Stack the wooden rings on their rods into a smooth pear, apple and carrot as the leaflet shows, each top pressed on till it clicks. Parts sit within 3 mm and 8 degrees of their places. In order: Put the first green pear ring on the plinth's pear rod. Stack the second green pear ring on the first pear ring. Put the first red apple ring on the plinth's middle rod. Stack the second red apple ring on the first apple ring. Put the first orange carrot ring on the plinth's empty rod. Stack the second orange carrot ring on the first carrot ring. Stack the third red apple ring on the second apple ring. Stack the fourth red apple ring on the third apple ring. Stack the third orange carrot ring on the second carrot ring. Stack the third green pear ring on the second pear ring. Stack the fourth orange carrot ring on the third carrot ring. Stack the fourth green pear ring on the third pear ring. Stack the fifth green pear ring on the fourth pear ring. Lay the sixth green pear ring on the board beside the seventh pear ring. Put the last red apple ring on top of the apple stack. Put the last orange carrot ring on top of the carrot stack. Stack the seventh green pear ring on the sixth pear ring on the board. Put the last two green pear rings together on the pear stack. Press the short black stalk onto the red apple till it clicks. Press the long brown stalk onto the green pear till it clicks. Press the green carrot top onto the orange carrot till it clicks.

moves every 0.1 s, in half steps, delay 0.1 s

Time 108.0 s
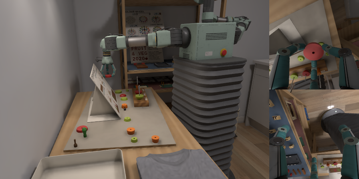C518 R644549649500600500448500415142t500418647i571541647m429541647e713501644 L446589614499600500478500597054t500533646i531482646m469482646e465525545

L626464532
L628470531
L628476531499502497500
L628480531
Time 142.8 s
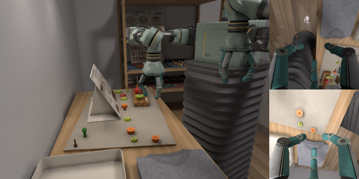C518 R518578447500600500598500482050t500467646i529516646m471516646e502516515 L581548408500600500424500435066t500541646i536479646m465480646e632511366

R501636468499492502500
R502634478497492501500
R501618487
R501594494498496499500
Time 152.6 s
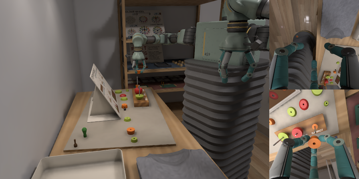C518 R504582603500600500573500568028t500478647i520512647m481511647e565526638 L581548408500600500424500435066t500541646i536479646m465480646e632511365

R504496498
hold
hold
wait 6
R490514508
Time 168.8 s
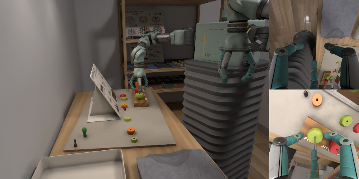C518 R504601554500600499494501600066t500459646i535521647m464520647e526522618 L581548408500600500424500435066t500541646i536479646m465480646e632511366

R494406440500504500500t500504500i496497500m504498500
R489424407500506500500t500504500i496497500m504497500
R486444384t500502500i497499499m503498499e412468398
R485464371500506500500t500505499i493496498m507496498
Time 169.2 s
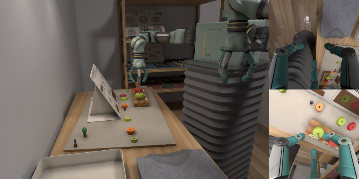C518 R503586546500600499496501600056t500464646i531518647m468518647e522518614 L581548408500600500424500435066t500541646i536479646m465480646e632511366

R485476367500506500500t500501500i498499500m502499500
R485484367500506500500t500504499i495497499m505497499
R485488367500506500500t500500501i500500501m500500501
R486492365500506500500i502501501m499501501
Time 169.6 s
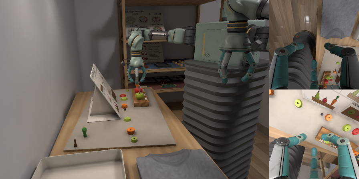C518 R500581525500600500499500600048t500467646i527516646m473516646e507514594 L581548408500600500424500435066t500541646i536479646m465480646e632511366

R484496364500506500500
R484500364499506502500
R483504366499506502500
R485512367
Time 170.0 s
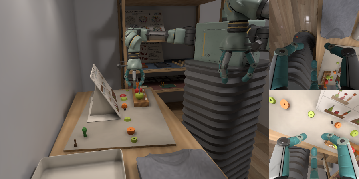C518 R497580502500600501503499600049t500467647i528516647m472516647e499514572 L581548408500600500424500435066t500541646i536479646m465480646e632511366

R486522370497506501500
R485534371
R485546379497506501500
R486564388499506502500
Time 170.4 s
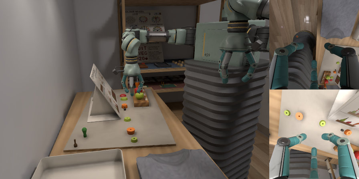C518 R494584480500600500506500600049t500467647i528516647m472516647e496516550 L581548408500600500424500435066t500541646i536479646m465480646e632511365

R487582401499506502500
R489600421499506502500
R493610442499506502500
R496604465
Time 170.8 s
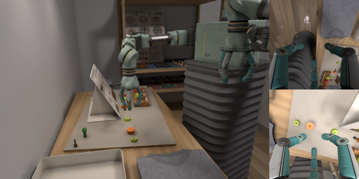C518 R491596462500600500509500600049t500467647i528516647m472516647e498524531 L581548408500600500424500435066t500541646i536479646m465480646e632511366

R499586483499504502500
R499556495
hold
hold
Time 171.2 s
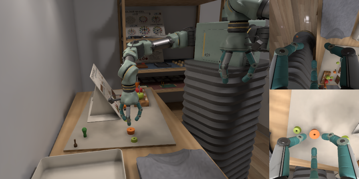C518 R491612457500600501511499599049t500467647i528516647m472516647e500534525 L581548408500600500424500435066t500541646i536479646m465480646e632511366

hold
hold
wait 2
R501498505
R501496505
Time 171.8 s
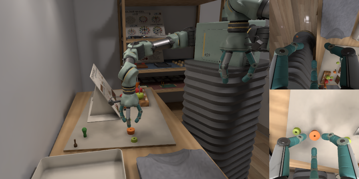C518 R490613457500600500512500599049t500467647i528516647m472516647e501535525 L581548408500600500424500435066t500541646i536479646m465480646e632511366

hold
hold
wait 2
R503524507
R505548508
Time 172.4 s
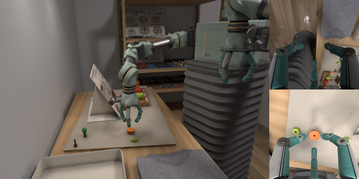C518 R490613457500600500512500599049t500467647i528516647m472516647e500535525 L581548408500600500424500435066t500541646i536479646m465480646e632511366

R505564508
R502560504
R501544503
R501526503
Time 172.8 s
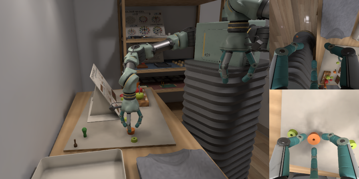C518 R491622458500600500512500599049t500467647i528516647m472516647e502541524 L581548408500600500424500435066t500541646i536479646m465480646e632511366

R501510503
R502502504
hold
Rt500505500i496498500m504498500
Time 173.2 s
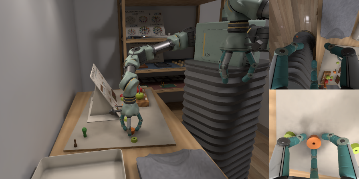C518 R491625458500600500511500599049t500467647i528516647m472516647e503543524 L581548408500600500424500435066t500541646i536479646m465480646e632511366

Rm505497500
Rt500505500i495497500
Rt500505500i495497500m505497500
Rt500505500i496497500m505497500
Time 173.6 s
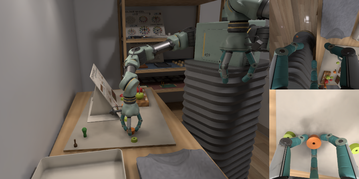C518 R491625458500600500512500599040t500472647i524514647m476514647e503543524 L581548408500600500424500435066t500541646i536479646m465480646e632511366

Rt500505500i495497500m505497500
Rt500503499i497498499m504498499
Rt500506497i492496496m508496496
Rm508495496
hold
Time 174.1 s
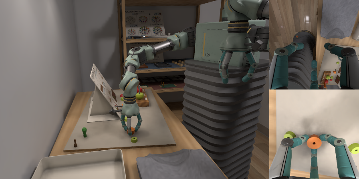C518 R491625458500600500512500599036t500474647i523513647m478513647e503543524 L581548408500600500424500435066t500541646i536479646m465480646e632511366

hold
hold
hold
R501492503
R501486503
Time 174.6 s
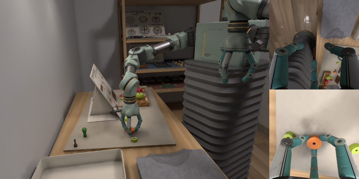C518 R491625458500600500512500599035t500475646i522513646m478513647e503543524 L581548408500600500424500435066t500541646i536479646m465480646e632511366

R501480503
R502470504
R503458502
R501442503
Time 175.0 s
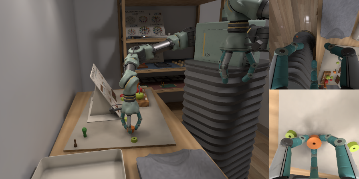C518 R491622458500600500511500599035t500475646i522513646m478513647e502542524 L581548408500600500424500435066t500541646i536479646m465480646e632511366

R502428504
R502406515
R504386533
R506380560
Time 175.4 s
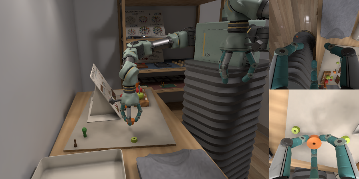C518 R491610459499600500512500599035t500475646i522513646m478513647e500535526 L581548408500600500424500435066t500541646i536479646m465480646e632511366

R509388585
R512406608
R514424623
R514442635
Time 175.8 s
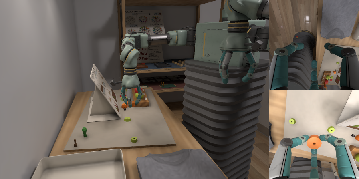C518 R492593472499600500512500599035t500475646i522513646m478513647e496522540 L581548408500600500424500435066t500541646i536479646m465480646e632511365

R515454640
R516464643i494496498
R516472643
R518478644
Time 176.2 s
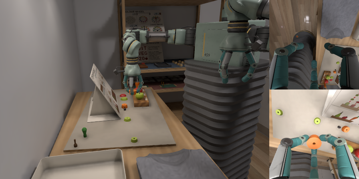C518 R494585495499600500512501599035t500475646i522513646m478513647e497516562 L581548408500600500424500435066t500541646i536479646m465480646e632511365

R517482646
R517486646
R517490646
R518494644
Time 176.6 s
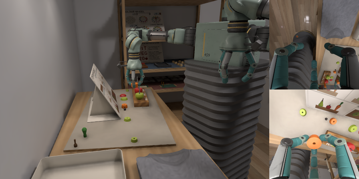C518 R497583519499600500512500599035t500475646i522513646m478513647e503515586 L581548408500600500424500435066t500541646i536479646m465480646e632511365

R518496644
R517498646
R517498646
R516498643
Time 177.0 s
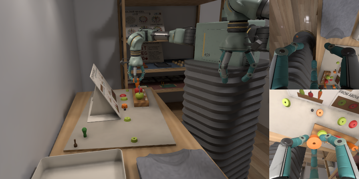C518 R499582543500600499511501599035t500475646i522513646m478513647e517516608 L581548408500600500424500435066t500541646i536479646m465480646e632511366

R516498643
R518498644
R518498644
R518498644
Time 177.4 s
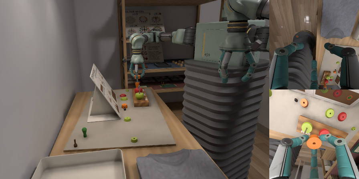C518 R502582567500600499511501599035t500475646i522513646m478513647e536520626 L581548408500600500424500435066t500541646i536479646m465480646e632511365

R518498644e613524552
R518498644e606522541
R517496641
R516498624
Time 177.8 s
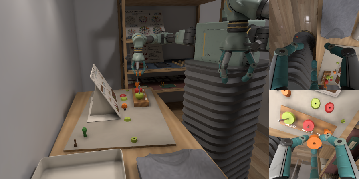C518 R504582591500600499512501599035t500475646i522513646m478513647e556524636 L581548408500600500424500435066t500541646i536479646m465480646e632511366

R513498599
R509498562
hold
R504496509
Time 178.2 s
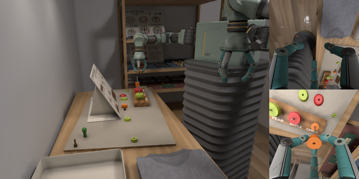C518 R506583606500600499512501599035t500475646i522513646m478513647e568525639 L581548408500600500424500435066t500541646i536479646m465480646e632511365

Ri493497498m507495497
hold
hold
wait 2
R502498497
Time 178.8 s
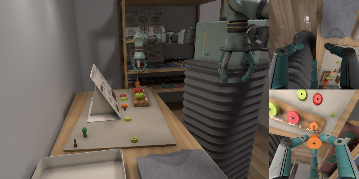C518 R506582607500600500512500599035t500475646i522513647m478513647e569524639 L581548408500600500424500435066t500541646i536479646m465480646e632511365

R503498495
hold
R504496498
hold
hold
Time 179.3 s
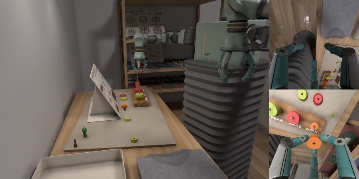C518 R506583606500600500511500599035t500475646i522513647m478513647e568524639 L581548408500600500424500435066t500541646i536479646m465480646e632511366

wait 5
R484512492
R468526487
R468528487
R482522491
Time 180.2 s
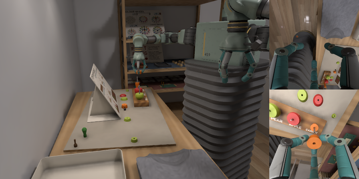C518 R504584606500600500512500599035t500475646i522513647m478513647e566524639 L581548408500600500424500435066t500541646i536479646m465480646e632511365

R497516498
R503514499
R504514500e498512499
R503518499
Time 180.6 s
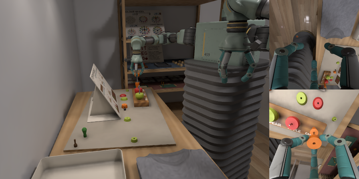C518 R501588605500600500512500599035t500475646i522513647m478513647e563525638 L581548408500600500424500435066t500541646i536479646m465480646e632511366

R503530499
R501542498
R503550499
R503550499
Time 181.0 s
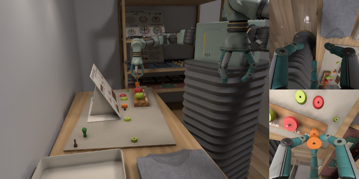C518 R501593605500600500512500599035t500475646i522513647m478513647e563527638 L581548408500600500424500435066t500541646i536479646m465480646e632511366

R503536499
R503522499t500504499i495497498m505496497
Rt500501499i498499499m502499499
Rt500499500i501500500m499500500
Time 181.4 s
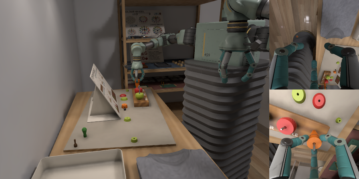C518 R501600605500600500512500599035t500475646i522513647m478513647e562527638 L581548408500600500424500435066t500541646i536479646m465480646e632511366

Rt500498500i502501500m498501500
Rt500497500i503502500m497502500
Rt500496500i504502500m496502500
Rt500496500m496502500
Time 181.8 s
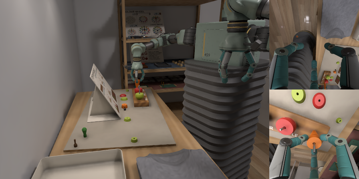C518 R501601605500600500512500599040t500472647i524514647m476514647e562527638 L581548408500600500424500435066t500541646i536479646m465480646e632511366

hold
Ri501501500
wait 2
R503490499
R503476499
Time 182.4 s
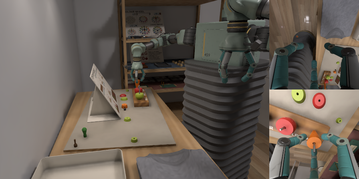C518 R501601605500600500512500599048t500468647i527516647m472516647e562527638 L581548408500600500424500435066t500541646i536479646m465480646e632511366

R503444499e502494501
R503416499e503490502
R503426499e502490501
R503454499e502496501
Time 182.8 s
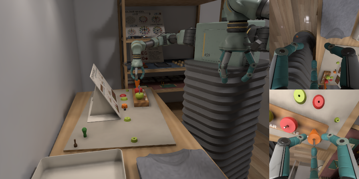C518 R501594605500600500512500599048t500468647i527516647m472516647e563526638 L581548408500600500424500435066t500541646i536479646m465480646e632511366

hold
hold
hold
hold
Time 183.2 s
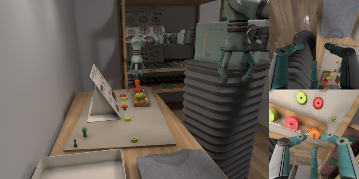C518 R501589605500600500512500599048t500468647i527516647m472516647e563526638 L581548408500600500424500435066t500541646i536479646m465480646e632511366

R503496499t500497501i502501501m498501501
Rt500485504i513507504m488507504
Rt500468504i528516504m472516504
Rt500460501i537522500m463522500
Rt500465496i532519496m468519496
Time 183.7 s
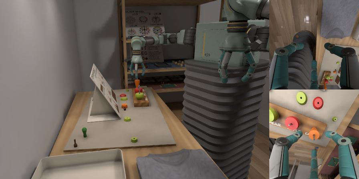C518 R501589605500600500512500599088t500447651i545526651m455526651e563526638 L581548408500600500424500435066t500541646i536479646m465480646e632511366

Rt500479496
Rt500490497m491505497
hold
hold
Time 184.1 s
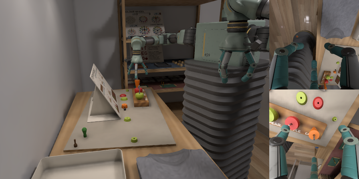C518 R501589605500600500512500599142t500419647i570541647m430541647e563526638 L581548408500600500424500435066t500541646i536479646m465480646e632511366

hold
R495478492t500513500i493496500m507496500
R485458482t500513500i490494500m510494500
R463448457500498500500t500511500i490494500m510494500
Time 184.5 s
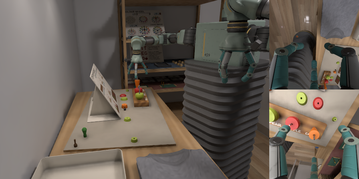C518 R501587604500600500512500599138t500425647i567539647m433539647e563526638 L581548408500600500424500435066t500541646i536479646m465480646e632511366

R442454434t500507499i491495499m509495499
R425470415500496500500t500505500i491494500m509495500
R418488408t500505500i491494500m510495500
R420514409500496500500t500505500i490494500m510494500
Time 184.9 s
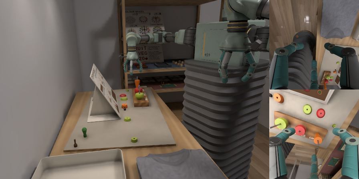C518 R491581594500600500510500599112t500435647i555532647m445532647e552523634 L581548408500600500424500435066t500541646i536479646m465480646e632511366

R427542416t500507500i490494500m510494500
R443572432500496500500t500508500i490495500m510494500
R458596449t500508500i490494499m510494500
R475612468499496502500t500508500i490494495m510494496
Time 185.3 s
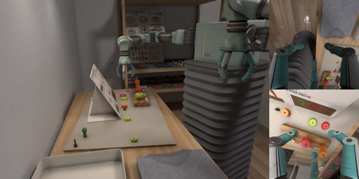C518 R479589581501600500508500600089t500443647i543525647m456525647e535520625 L581548408500600500424500435066t500541646i536479646m465480646e632511366

R487618483t500508499i490494491m510494491
R495608492t500508500i489494488m511494488
R499586497t500511495i496498494m504498494e473510479
R503554499t500512492i496498494m504498494
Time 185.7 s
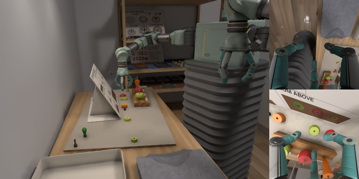C518 R476608577501600500507500600062t500453646i530517637m470518637e527523619 L581548408500600500424500435066t500541646i536479646m465480646e632511366

Rt500512489
Rt500506494
Rt500503496
Rt500502497
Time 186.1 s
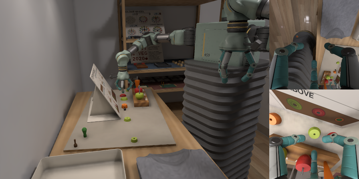C518 R476613577500600500507500600050t500465636i528516633m472516633e526524617 L581548408500600500424500435066t500541646i536479646m465480646e632511366

Rt500502499i499499500m501499499
Rt500499502i500500501m500500499
Rt500501499i501500500
Rt500501499m499500500
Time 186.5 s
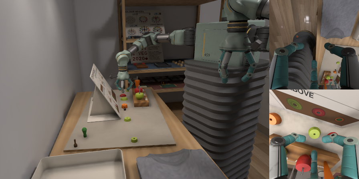C518 R476613577500600500507500600049t500466636i527516633m473516632e526523617 L581548408500600500424500435066t500541646i536479646m465480646e632511366

hold
Rt500500499
R503512499t500500499
R502546501
R502570501
R501574503
